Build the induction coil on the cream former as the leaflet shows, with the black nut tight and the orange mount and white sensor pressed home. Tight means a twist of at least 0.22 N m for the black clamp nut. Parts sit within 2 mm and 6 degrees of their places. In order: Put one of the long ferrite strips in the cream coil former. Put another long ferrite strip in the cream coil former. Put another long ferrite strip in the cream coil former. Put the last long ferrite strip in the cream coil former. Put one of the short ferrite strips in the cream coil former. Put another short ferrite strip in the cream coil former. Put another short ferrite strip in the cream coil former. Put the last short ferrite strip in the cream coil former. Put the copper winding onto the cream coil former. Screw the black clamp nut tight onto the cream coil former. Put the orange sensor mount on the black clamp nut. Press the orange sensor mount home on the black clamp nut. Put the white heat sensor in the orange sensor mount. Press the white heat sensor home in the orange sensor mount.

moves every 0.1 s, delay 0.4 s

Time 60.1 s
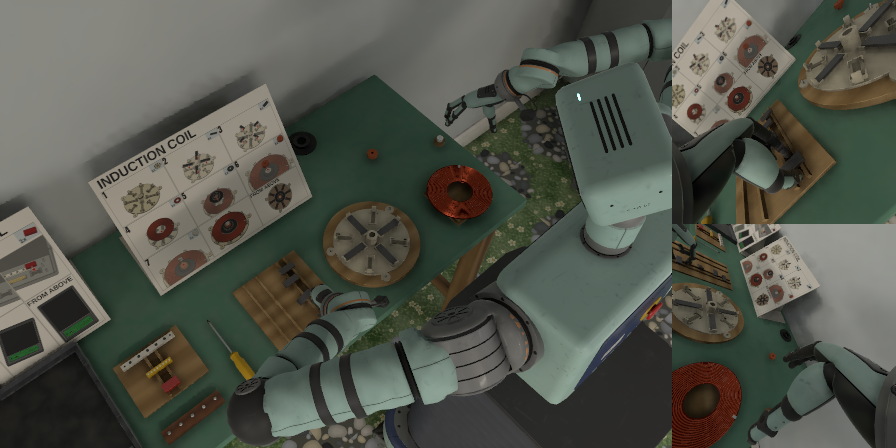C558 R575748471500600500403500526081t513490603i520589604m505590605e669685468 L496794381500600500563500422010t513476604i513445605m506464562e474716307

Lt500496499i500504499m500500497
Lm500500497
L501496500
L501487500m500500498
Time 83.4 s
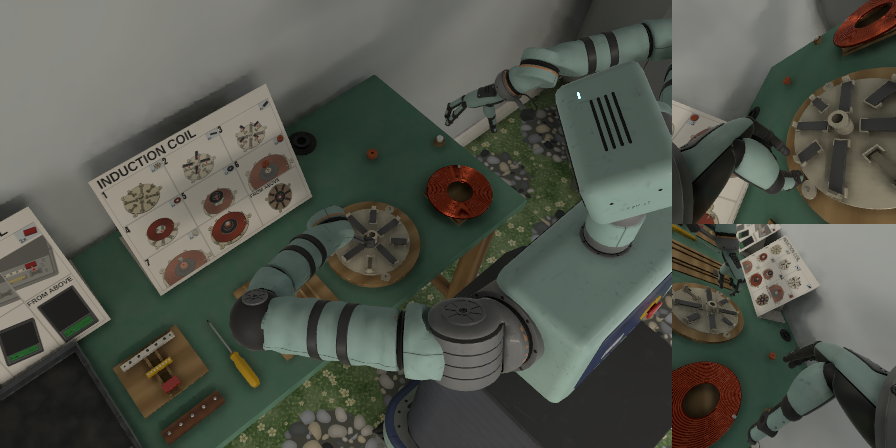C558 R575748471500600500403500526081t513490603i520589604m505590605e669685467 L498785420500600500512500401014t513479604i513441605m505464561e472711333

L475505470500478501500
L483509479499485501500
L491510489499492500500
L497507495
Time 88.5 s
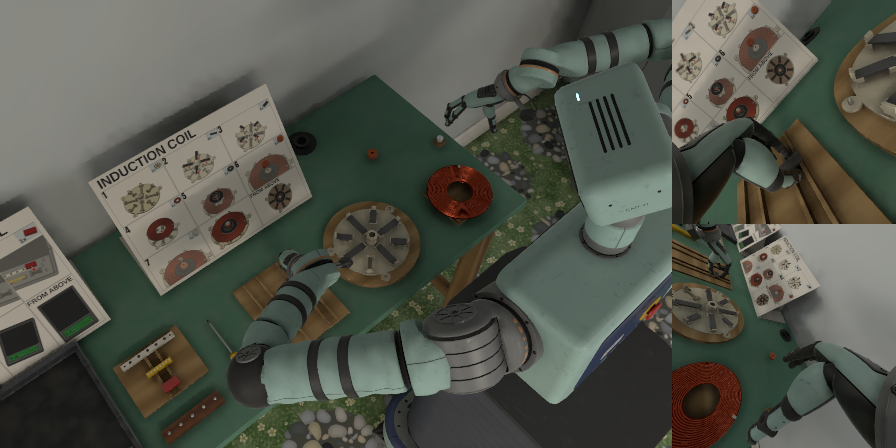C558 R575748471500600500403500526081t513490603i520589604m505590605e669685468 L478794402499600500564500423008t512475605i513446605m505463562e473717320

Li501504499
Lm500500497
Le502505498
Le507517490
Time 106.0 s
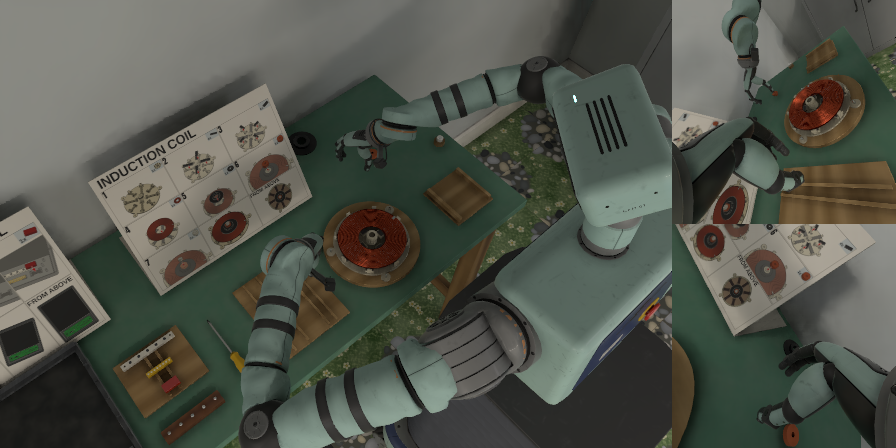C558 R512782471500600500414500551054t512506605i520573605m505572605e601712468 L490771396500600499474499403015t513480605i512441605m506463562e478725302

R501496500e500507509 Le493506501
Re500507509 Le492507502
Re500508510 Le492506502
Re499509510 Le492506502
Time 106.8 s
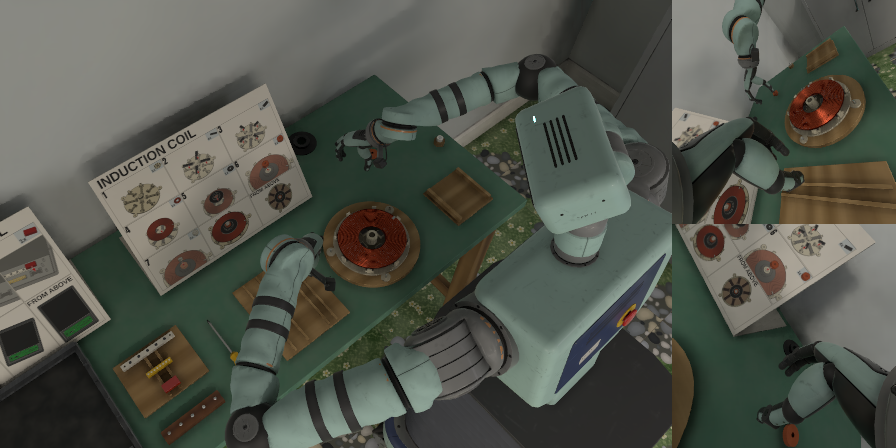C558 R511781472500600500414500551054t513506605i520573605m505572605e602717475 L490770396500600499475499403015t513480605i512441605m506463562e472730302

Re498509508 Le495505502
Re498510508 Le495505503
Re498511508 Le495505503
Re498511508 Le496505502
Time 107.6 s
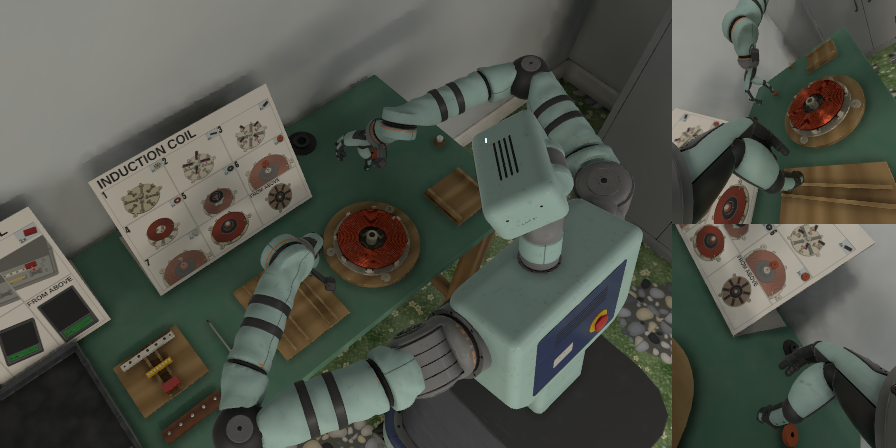C558 R512781472500600500414500551054t513506605i520573605m505572605e602725483 L490770396500600499475499403015t513480605i512441605m506463562e467732303

Re496511506 L501499499e501503501
R501499499 Le501502502
Re497508503 Le500504501
L501500498
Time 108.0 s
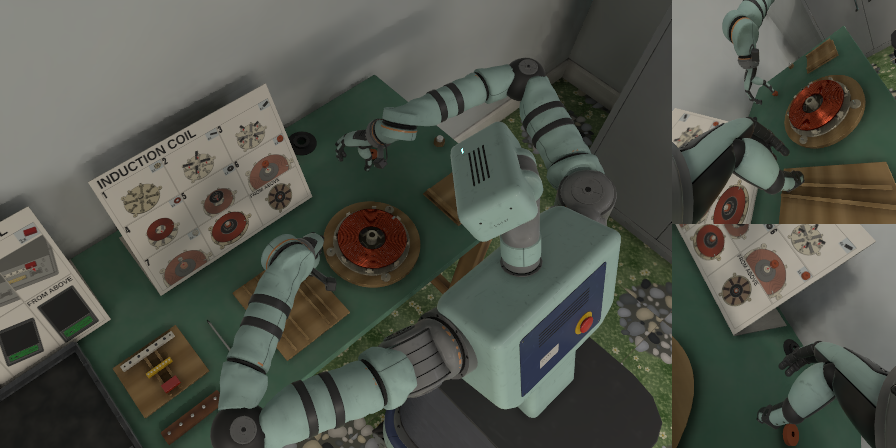C558 R512782472500600500414500551054t513506605i520573605m505572605e602731487 L490770396500600499475499403015t513480605i512441605m506463562e467733303

R501501500e497506502 L500501498e498507501
Re497505501 Le498507500
R501501500
hold
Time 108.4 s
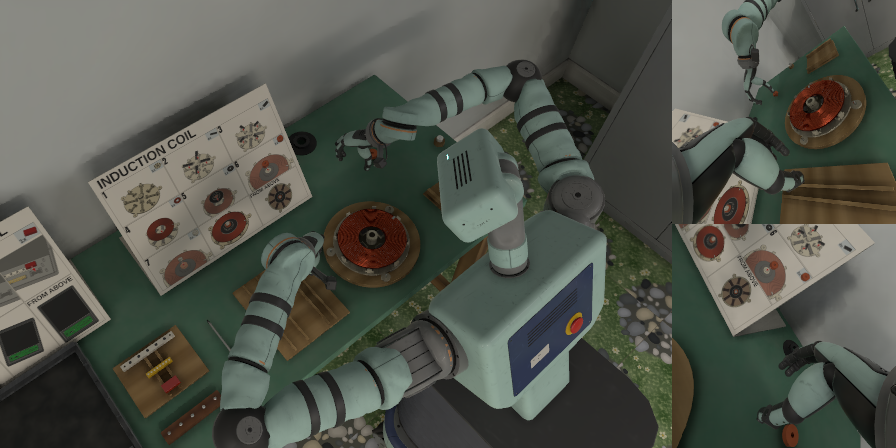C558 R512781472500600500414500551054t513506605i520573605m505572605e601733488 L490770397500600499475499403015t513480605i512441605m506463562e467733303

hold
hold
R500499501
R496494504
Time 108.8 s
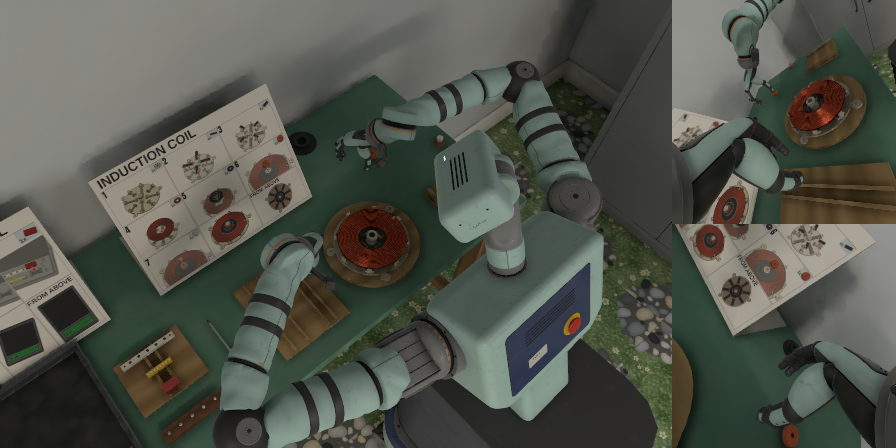C558 R511781472500600500414500551054t513506605i520573605m505572605e601734489 L490770397500600499475500403015t513480605i512441605m506463562e467734304

R490489509
R480491519501499500500
R471495528
R465498533500499500500
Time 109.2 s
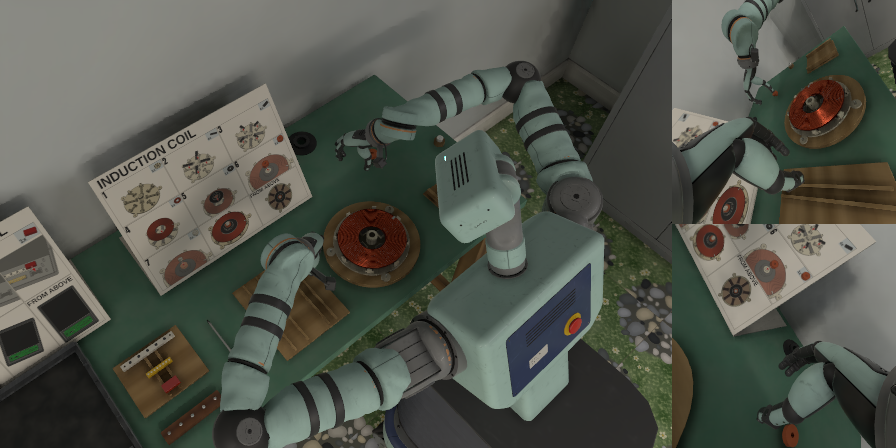C558 R511781472500600499414500551054t513506605i520573605m505572605e601734489 L490770397501600499475499403015t513480605i512441605m506463562e467734304

R463500534
R465503532501499501500
R469508530
R476516524
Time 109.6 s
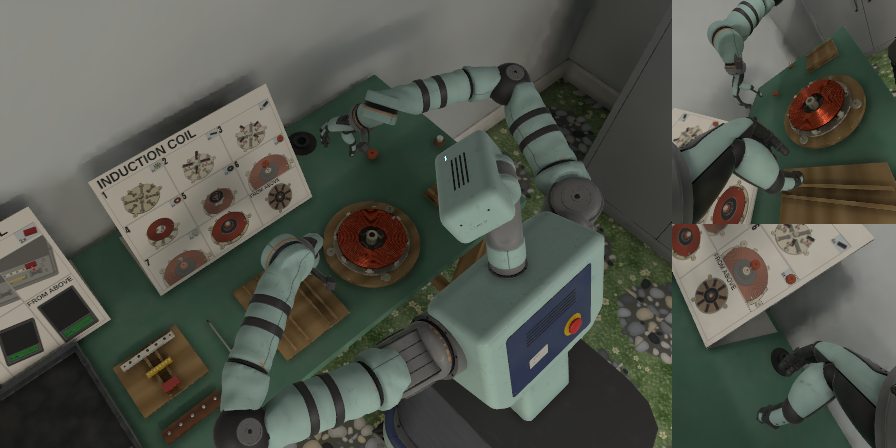C558 R498778484501600499413501550054t513506605i520573605m505572605e592734486 L490771397500600499475499403015t513480605i512441605m506463562e467734304

R483523517501499501500
R491523510
R497519504
R501511500
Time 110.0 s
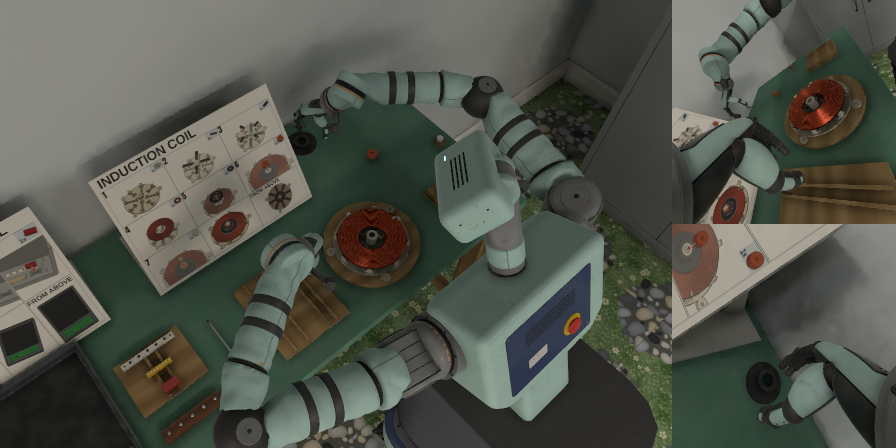C558 R484782496502600499413502549054t513506605i520573605m505572605e579739480 L490771397500600499475499403015t513480605i512441605m506463562e467734304

hold
hold
hold
hold
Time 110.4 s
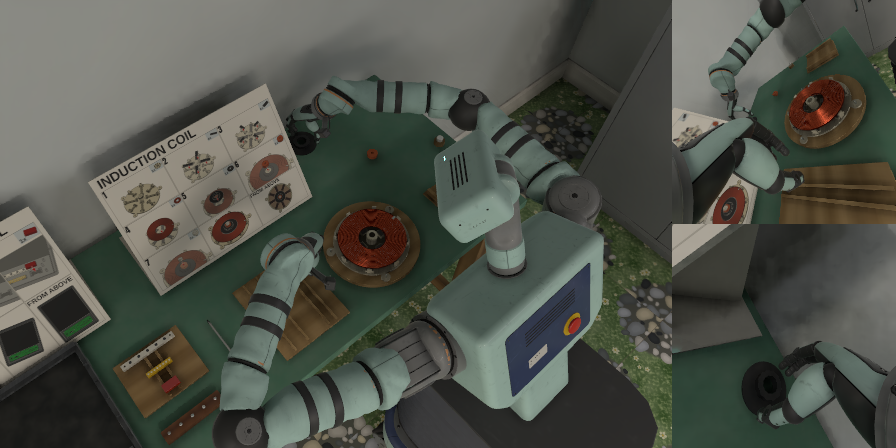C558 R481790499501600500412501548054t513506605i520573605m505572605e575744478 L490771397500600499475499403015t513480605i512441605m506463562e467734304

R498504503500500501500t500499500m500501500
R494509505
R495511503500500501500
R498509501
R501504499
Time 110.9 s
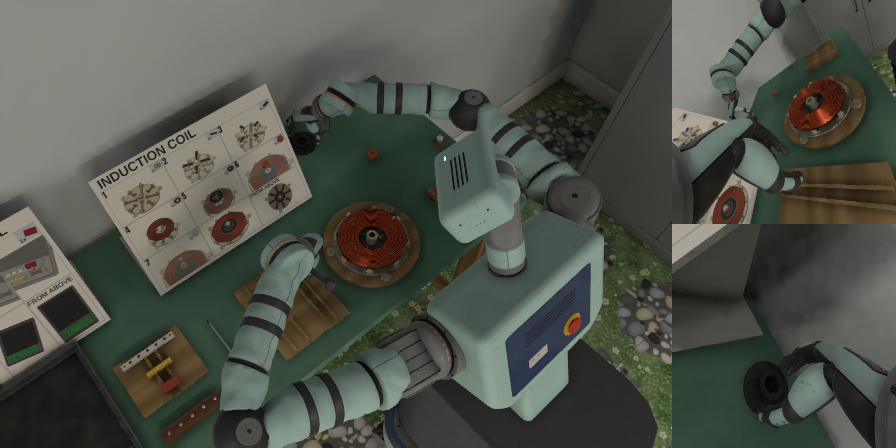C558 R481791499501600500412501548054t513506605i520573605m505572605e575745478 L490771397501600499475499403015t513480605i512441605m506463562e467734304

R502500499
hold
hold
Rt500505500i500495500m500494500
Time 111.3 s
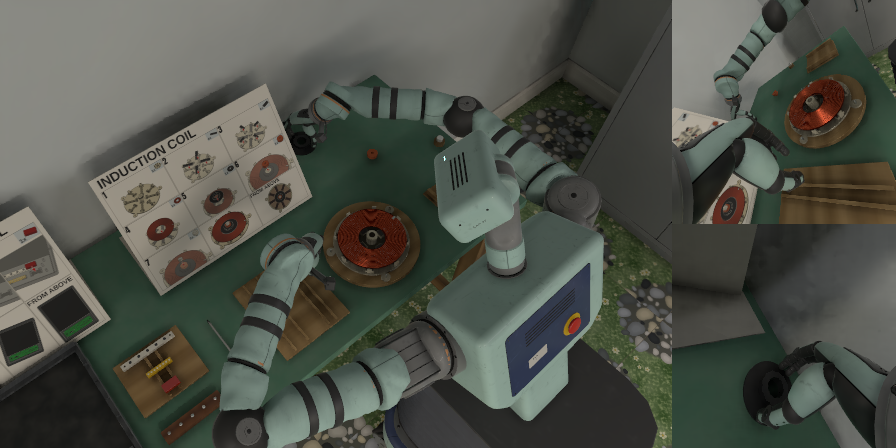C558 R478796500500600500412500548055t512505605i520573605m505573605e573748476 L490771397501600499475499403015t513480605i512441605m506463562e467734304

Rt500510500i500489500m500489500
Rt500511500i500489500m500488500
Rt500511500i500489500m500489500
Rt500502500i500499500m501500500
R502499500t501507499i500497499m500498499
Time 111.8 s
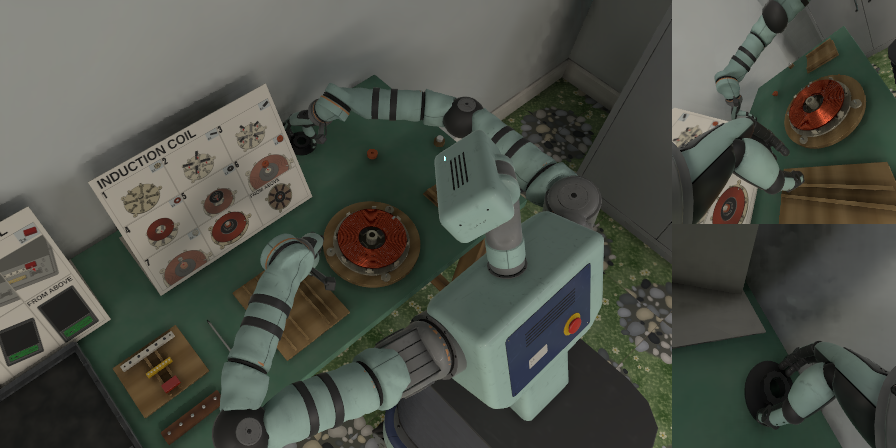C558 R478796500500600500413500548054t512506605i520572606m505573605e573748476 L490771397501600499475499403015t513480605i512441605m506463562e467734304

Rt501515497i499494498m500495498
Rt502520495i499490498m499491497
Rt501519496
Rt501520495i499487498m500488497
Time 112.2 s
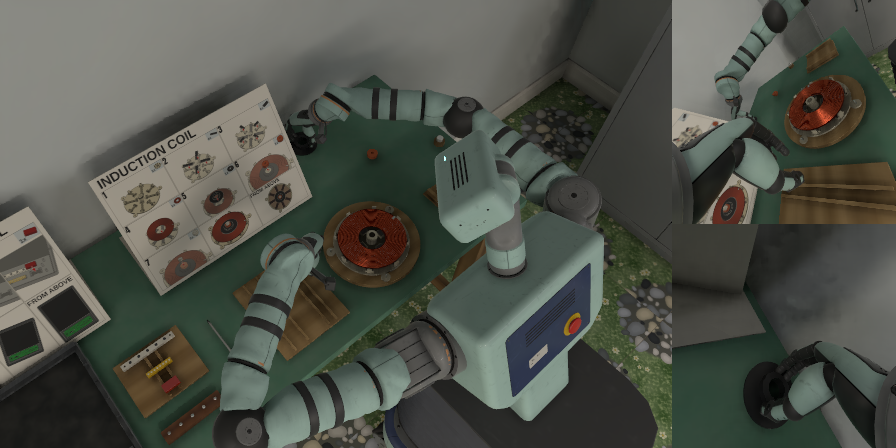C558 R478796500500600500413500548039t513513605i520563606m506564605e573748476 L490771397501600499475499403015t513480605i512441605m506463562e467734304

R502493499
R502482499
R505473495t502521495m500490497
R512469487500498500500
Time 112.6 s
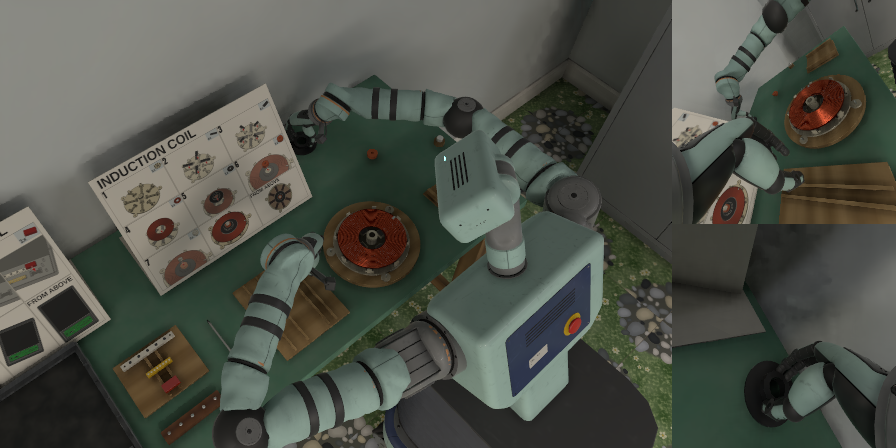C558 R478796500500600500413500548036t513515604i520563605m505563605e573748476 L490771397501600499475499403015t513480605i512441605m506463562e467734304

R520473478500497500500e520488513
R527482469500495500500
R532490463499494500500
R534496460499494499500
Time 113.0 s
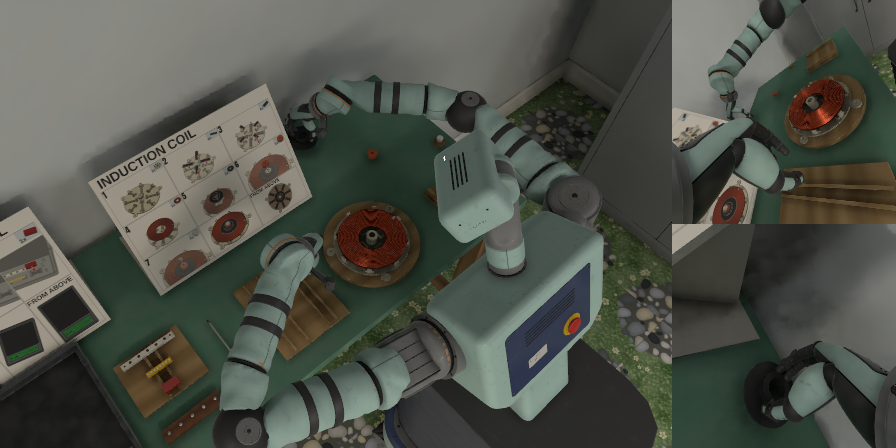C558 R480788499500600500412500548035t512514604i521562606m505562605e574745477 L490771397501600499475499403015t513480605i512441605m506463562e467734304

R534498459499494499500
R534499458499493499500
R533499457499493499500
R531499456499493499500
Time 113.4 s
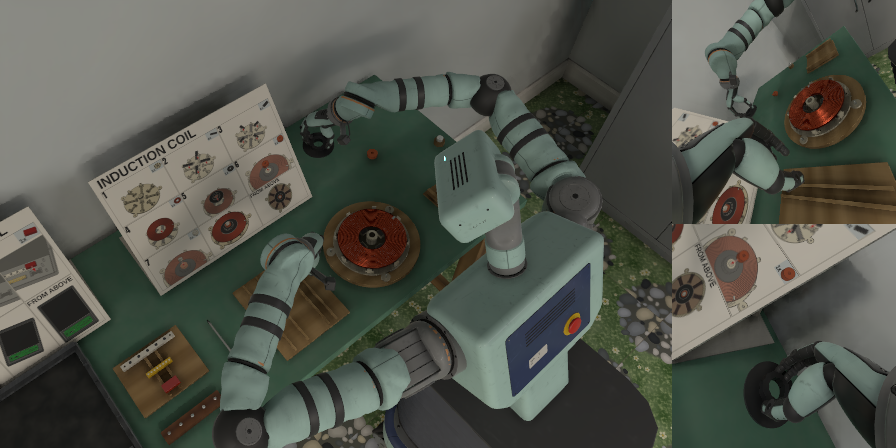C558 R491782485499600501409499542035t513514604i521562606m505562605e586739484 L490771397501600499475499403015t513480605i512441605m506463562e467735304

R527499454499492499500
R524499452499492499500
R521498450499492499500
R519499449499491499500e489501497
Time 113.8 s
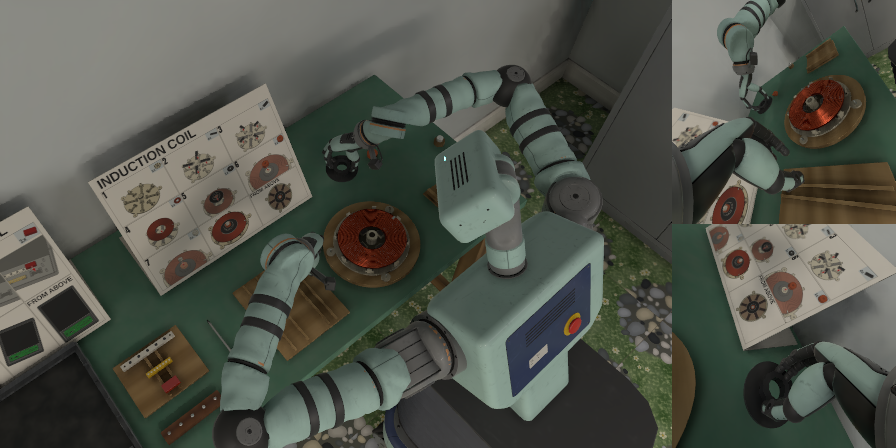C558 R507782464499600501405499531035t513514604i521562606m505562605e598735488 L490771397501600499475499403015t513480605i512441605m506463562e467735304

R516500452499491500500
R514501456499492500500
R511502463499494500500
R508504474500496499500
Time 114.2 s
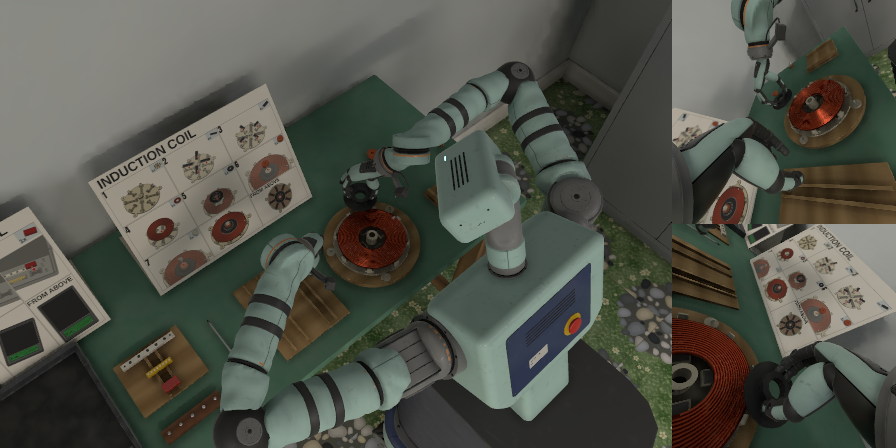C558 R516782443499600501402499519035t513514604i521562606m505562605e596734487 L490771397501600499475499403015t513480605i512441605m506463562e467735304

R505504486500497499500
R503501495
R502499499
hold
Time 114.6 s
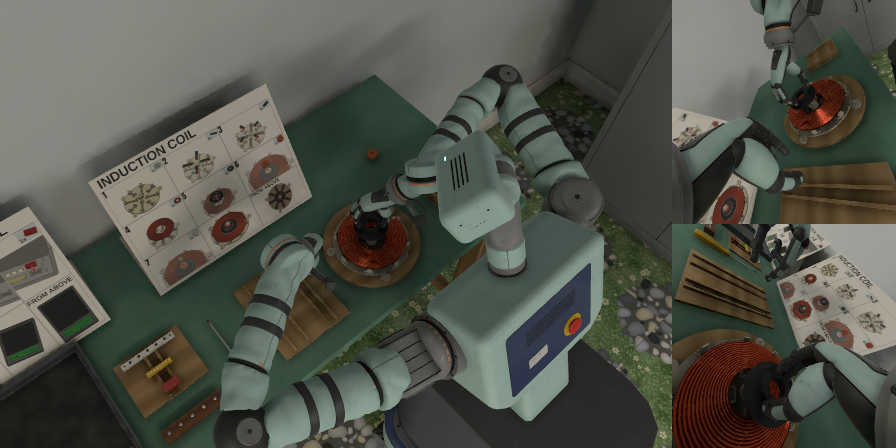C558 R521783427499600500401499510035t513514604i521562606m505562605e589733485 L490771396501600499475499403015t513480605i512441605m506463562e467735304

hold
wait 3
R501503499
R500507498
R500506498500504501500
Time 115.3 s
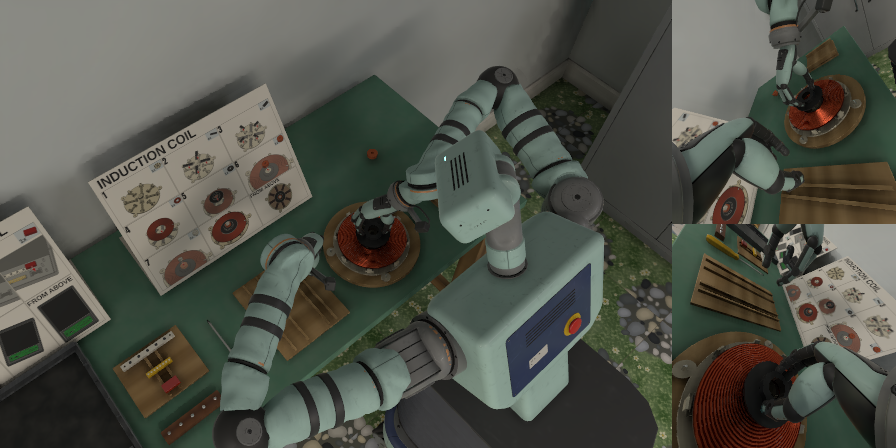C558 R521784426500600500400500509035t513514604i521562606m505562605e588733484 L490771396501600499475499403015t513480605i512441605m506463562e467735304

R501505499500509501500
R501502500500519500500
R501500500500528500500
R501500499500530500500
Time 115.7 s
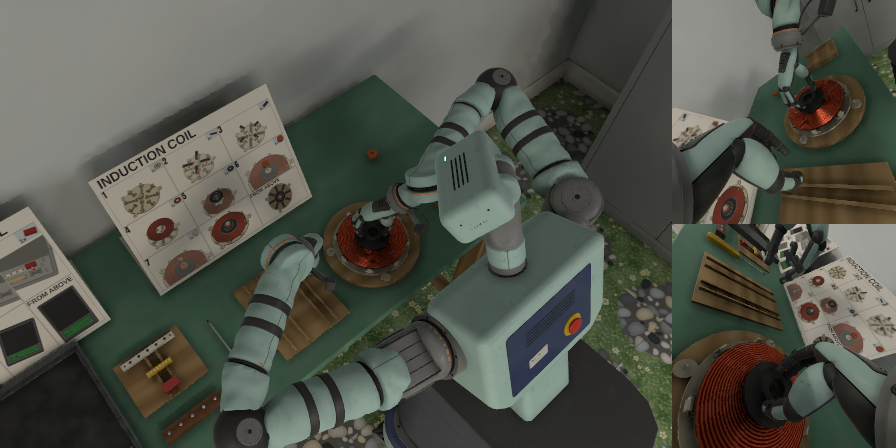C558 R521787425500600500401500511035t513514604i521562606m505562605e587735484 L490771396501600499475499403015t513480605i512441605m506463562e467735304

R501499499500526500500t504521495i497489497
R501499500500515500500
hold
R502499499501501500500
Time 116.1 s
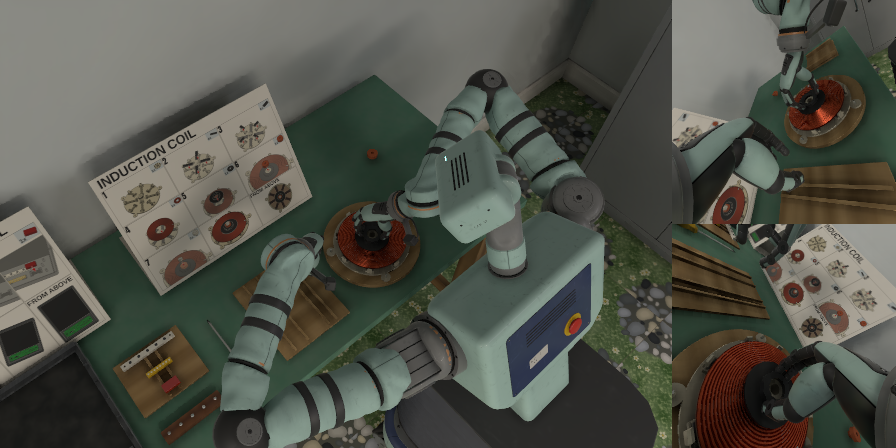C558 R521787425499600500409499541035t512514604i521562606m505562605e582732481 L490771396500600499475499403015t513480605i512441605m506463562e467734304

hold
R501499499
Rt502516497i499491498m500492498
Rt501505500i500497500m500497500
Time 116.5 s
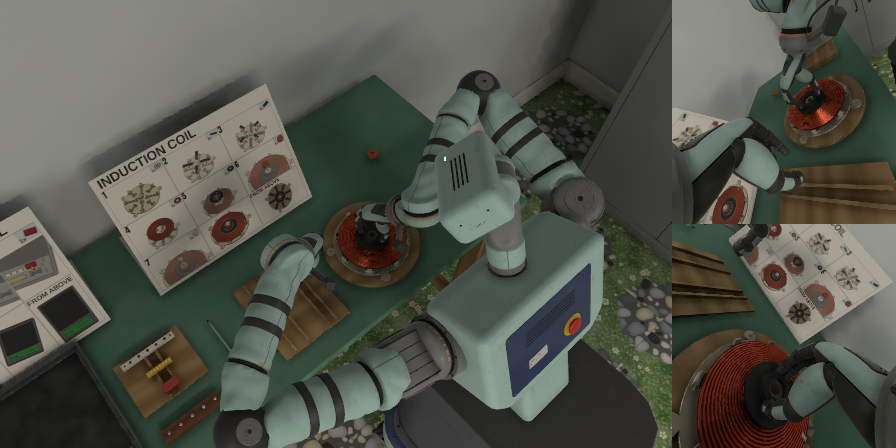C558 R521787425499600500418499557036t513514604i519562605m505562605e576729476 L490771397501600499475499403015t513480605i512441605m506463562e467734304

Rt500499500i500501500m500501500
Rt500499500i500501500m500501500
Rt500498500i500502500m500502500
Rt500498500i500502500m500502500
Rt501494500i500506500m500506500
Rt501491500i500508500m501510500
Rt501490500m501511500
Rm501509500
Rt500497500m500506499
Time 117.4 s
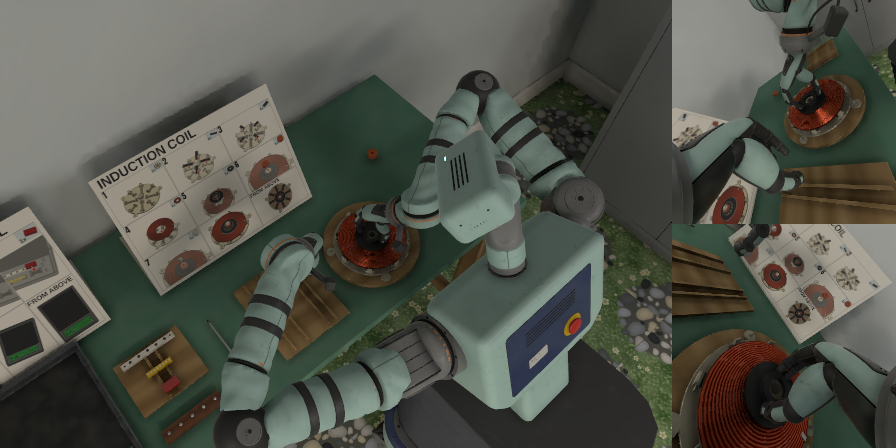C558 R521787425499600501418499557041t512512604i519565605m505565605e576728476 L490771396501600499475499403015t513480605i512441605m506463562e467735304

Rt500502500
hold
R501499500502500503500t500504500i500499500m500499500e500496499
R502499500504500506500t500511500i500495500m500494501e499488495
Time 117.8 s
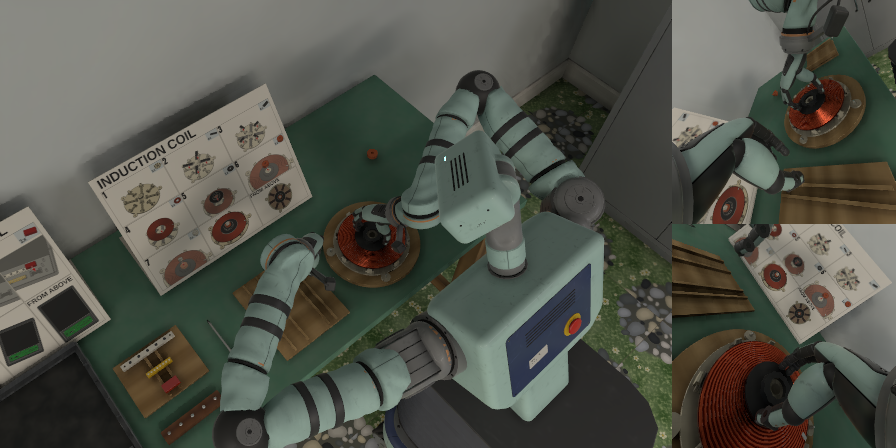C558 R521787425499600501418499557058t513503604i519573605m506575605e576728476 L490771396501600499475499403015t513480605i512441605m506463562e467734304

R502498499505500507500t500519499i500491500m500490500
R500498499505500507500t499502500i501502500m500497501e496490493
R491500495503501505500e489491487
R480501491e484492483
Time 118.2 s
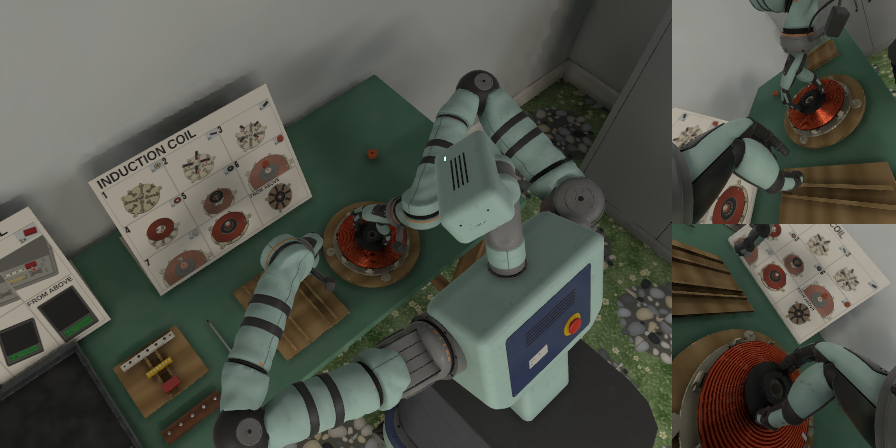C558 R521787425496600503418495557059t513503604i519572605m505578604e576725474 L490771397501600499475499403015t513480605i512441605m506463562e467734304

R474501495m500501500e487494486
R473501504t502507501e493496492
R478501515t499509501
R486500523t496510501
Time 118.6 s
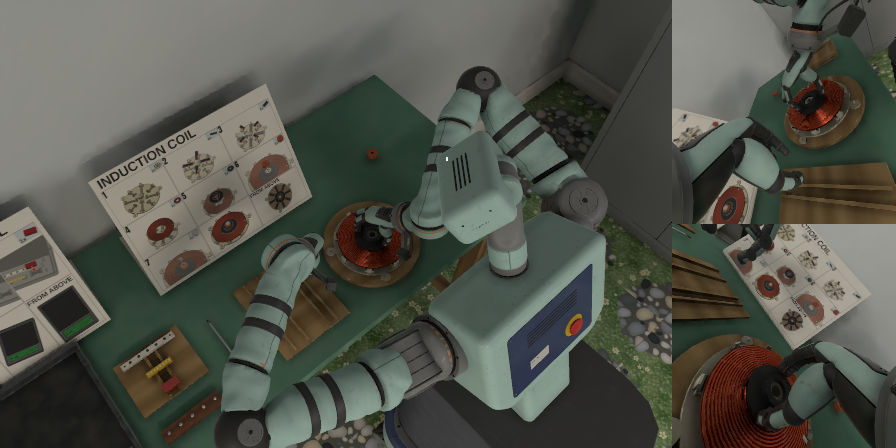C558 R519787423489599508419486557059t510501604i520572606m505573605e572720469 L490771396500600499475499403015t513480605i512441605m506463562e467734304

R496500528t494510500
R506500528t489506500
R517500523t488499500
R524500516t489494500
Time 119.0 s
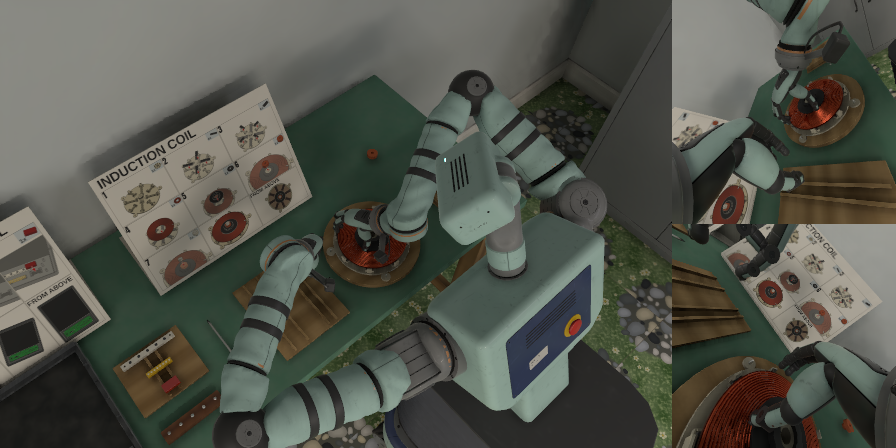C558 R508787426489599508419487558058t522502605i520573605m505573605e571720468 L489771396501600499475500403015t513480605i512441605m506463562e467734304

R527500505t491490500
R527500495t495486500
R523500486t499484500
R517500478t502485500
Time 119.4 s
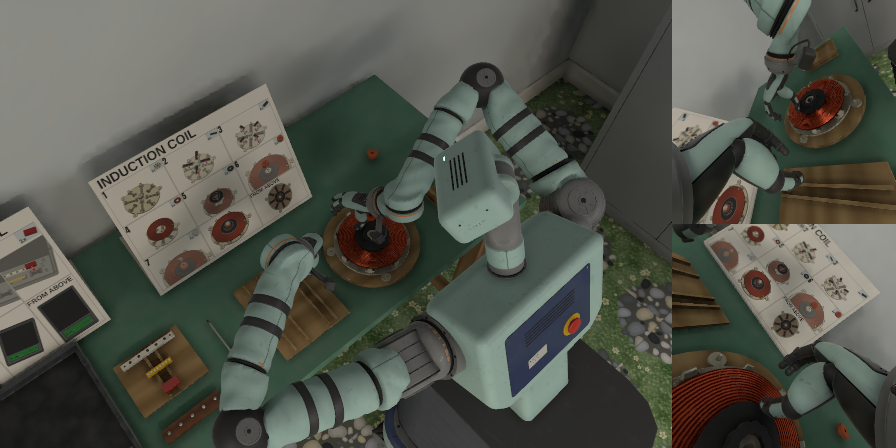C558 R509787436488599508420486558044t515517604i520573605m505573605e578720474 L490771397501600499474499403015t513480605i512441605m506463562e467734304

R507500474t505489500
R497500473t507493500
R488500477t509496500
R480500484t511499500
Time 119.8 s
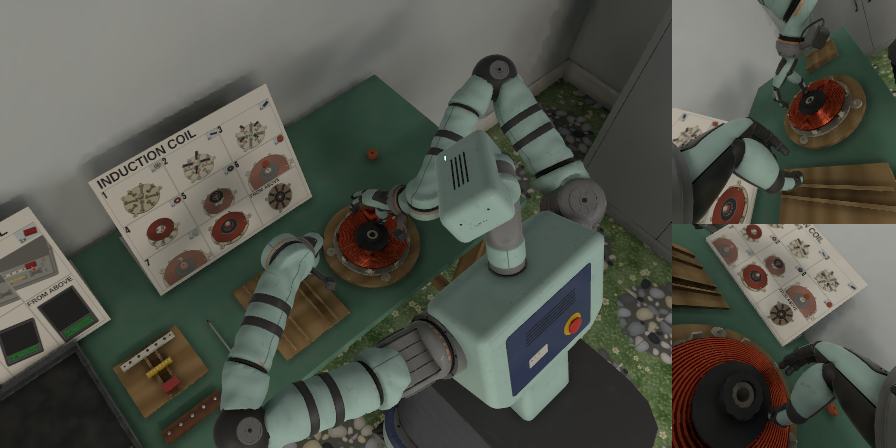C558 R520787435488599508419485557051t503509604i520573605m505573605e582718476 L490771397500600499474499403015t513480605i512441605m506463562e467735304

R476500494t511501501
R475501504t509505501
R478501514t504507501
R485500522t499508501e507513513
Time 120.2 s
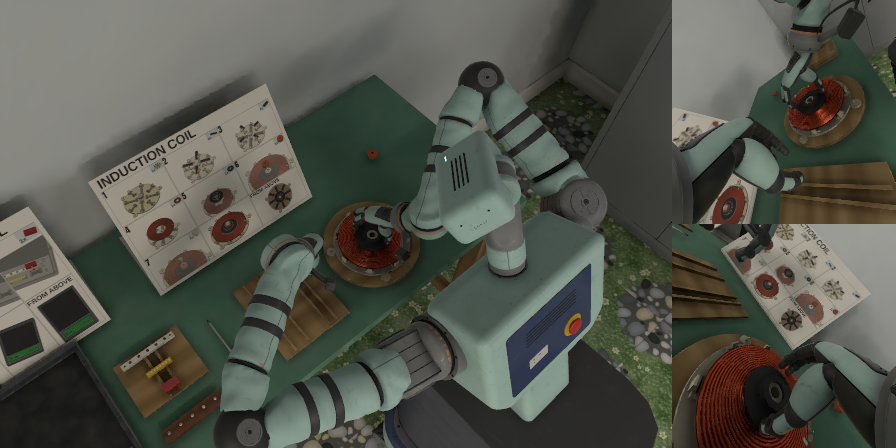C558 R518787423489599508419486557063t507498603i520573605m505573605e572717467 L490771396501600499475499403015t513480605i512441605m506463562e467734304

R496500526t498508500e514510518
R506500527t493507500
R516500523t490501500
R524500517t489496501
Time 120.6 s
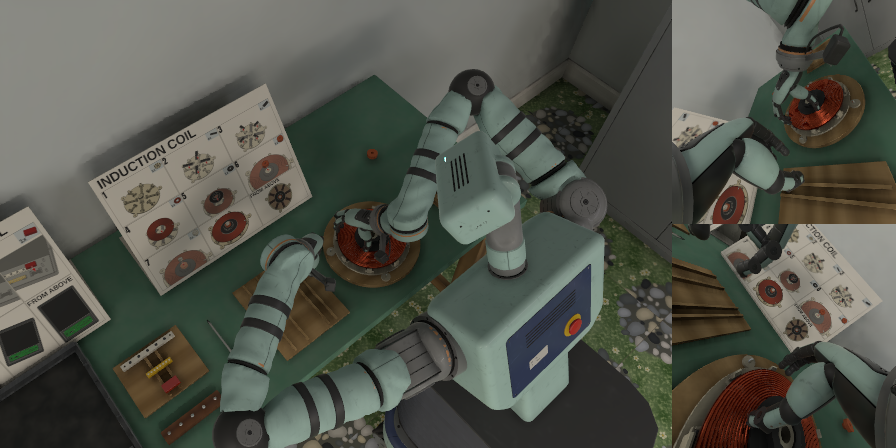C558 R508787426489599508419486557062t523499604i520573605m505573605e571720468 L489771396501600499475500403015t513480605i512441605m506463562e467734304

R528500506t490491501
R527501496t488489501
R522501487t490489500
R517502480t492488500
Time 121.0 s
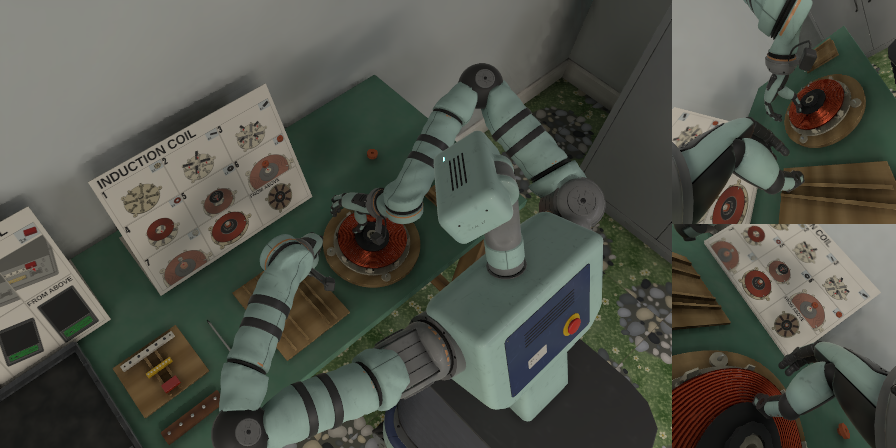C558 R509787436488599508420486558046t523515603i520573605m505573605e577721474 L489771396501600499475499403015t513480605i512441605m506463562e467734304

R508502475t495489499
R499502474t497489499
R489502478t500490499
R481502484t502491500
